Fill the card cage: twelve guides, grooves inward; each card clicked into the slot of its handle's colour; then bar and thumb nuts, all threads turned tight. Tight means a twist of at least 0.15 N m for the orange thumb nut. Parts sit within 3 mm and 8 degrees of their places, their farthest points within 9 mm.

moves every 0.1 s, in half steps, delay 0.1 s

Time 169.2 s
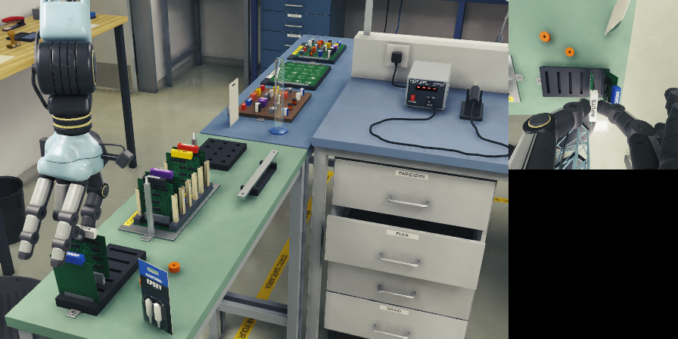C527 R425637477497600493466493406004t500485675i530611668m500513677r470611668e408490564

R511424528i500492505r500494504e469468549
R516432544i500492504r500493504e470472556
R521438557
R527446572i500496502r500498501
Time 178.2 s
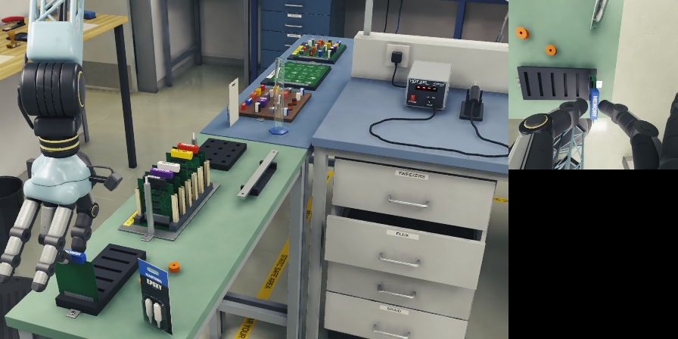C527 R422645468497600493467493406015t500479676i530622659m500518678r470625657e411495556

R503504504
Rt500505500m500494499
Rt500504498m500491496r500499501
Rt500515493i500499500m500473487r500494505
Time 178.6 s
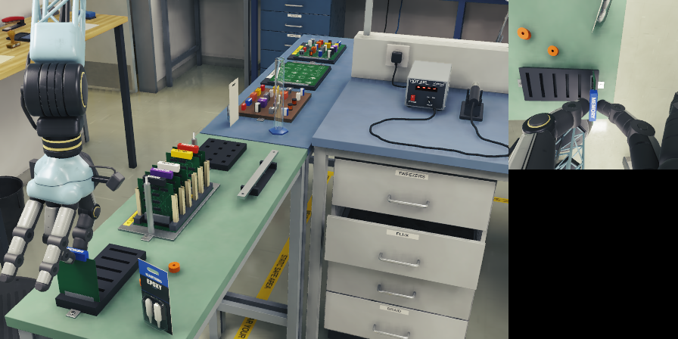C527 R423645469497600493467493406008t500483676i530621660m500514679r470625657e411495556

Rt500526486i500496503m500459475r500493506
R500498500t500529484i500493505m500456471r500493506
R499484502t500529484i500494504m500456471r500492506
R499468502i500497502r500492506
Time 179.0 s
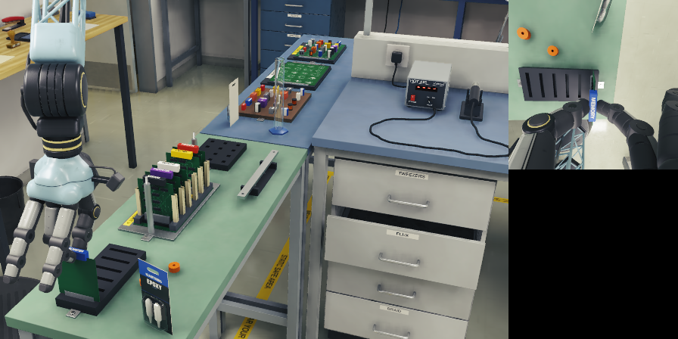C527 R422645469497600493467493406004t500484675i530611668m500512678r470618663e411495556

R501446503500498500500i500499500r500492506
R504428506502494501500r500492505
R507422517502484501500i500502498r500492505
R510426530500474500500t500528485r500493504
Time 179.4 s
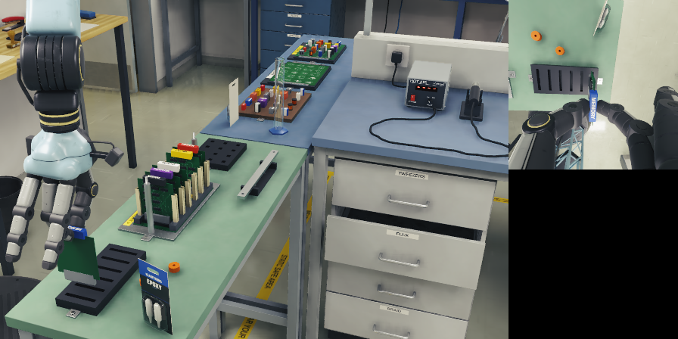C527 R423632470498600493470493405004t500485675i530603673m500512678r470608670e407489561

R516434544500460500500i500505497r500493504
R519440556502448501500
R522450567502432501500r500495502e435452532
R527458572502420501500
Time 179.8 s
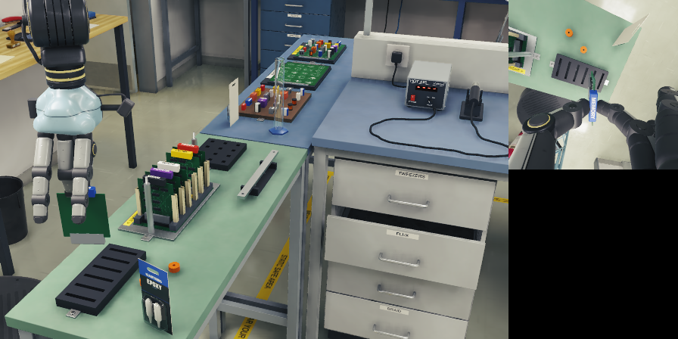C527 R427619480500600493502493400004t500485675i530606671m500512678r470601674e394478568

R529468572500412500500r500497501
R525476571500410500500r500496502
R525480571502410501500
R525482571502412501500
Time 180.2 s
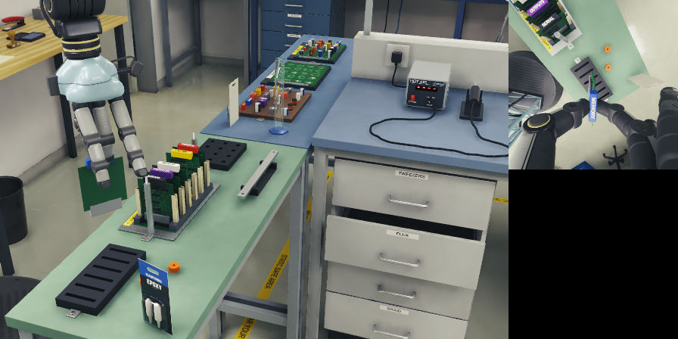C527 R432612495504600494562493422004t500485675i530608670m500512678r470596676e379469572

R528486570502412501500
R527490572502412501500
R527492572502412501500
R527494572500410500500
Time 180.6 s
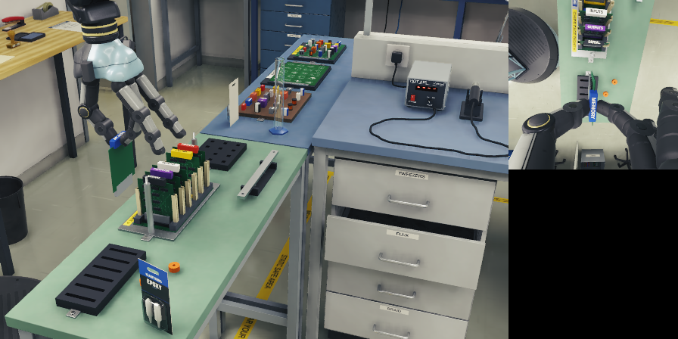C527 R438610511506600499597494476004t500485675i530608670m500512678r470594677e370465571

R527494572500410500500
R527496572502412501500
R529498572502412501500
R529498577502412501500
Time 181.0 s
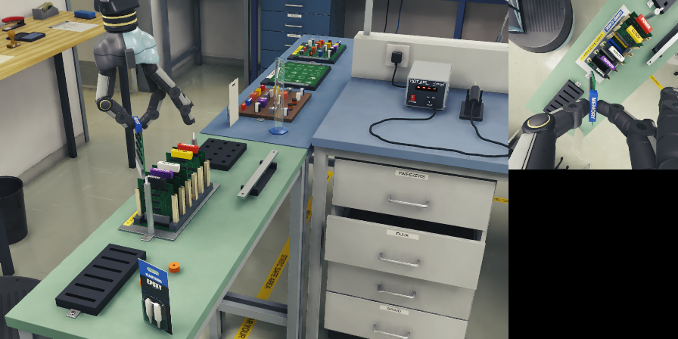C527 R444609526505600503591494541004t500485675i530608670m500512678r470594677e366463571

R533500586500412500500
R538502595501416498500
R538514599502434501500e523508521
R533528590502454501500
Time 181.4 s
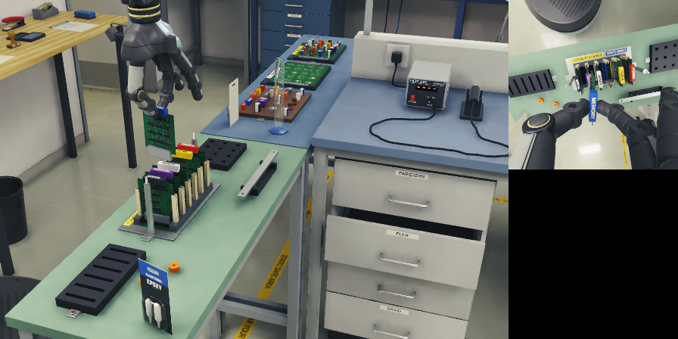C527 R451609545503600505549494587004t500485675i530608670m500512678r470594677e367464572

R523548565502474501500
R513560533501488498500
R504558511
R501548503
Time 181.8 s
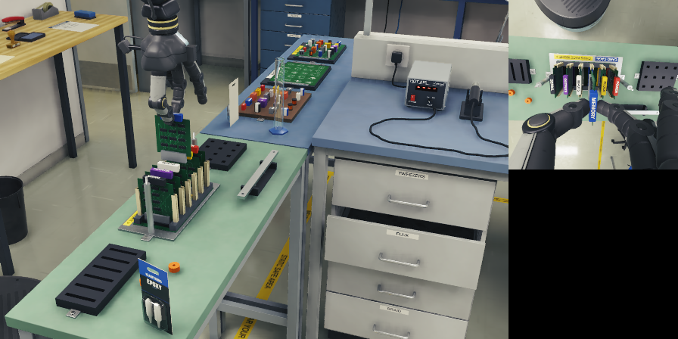C527 R456620556501600506533494594004t500485675i530608670m500512678r470594677e376467575

R498532499
R498520499
R500508500
hold
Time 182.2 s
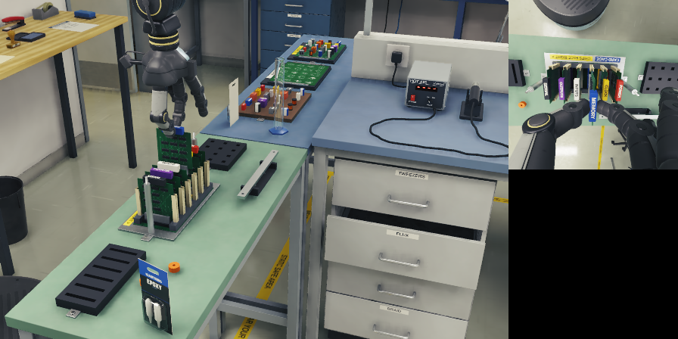C527 R455626557501600506533494594004t500485675i530608670m500512678r470594677e381470574

hold
R500506500503500499500
R500514500
R501520498
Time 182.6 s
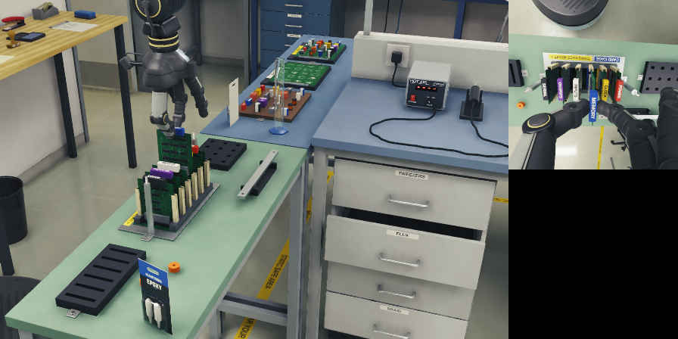C527 R456627557502600507533493594004t500485675i530608670m500512678r470594677e381470574

R500524500
R500532500
R498540499
R500544500
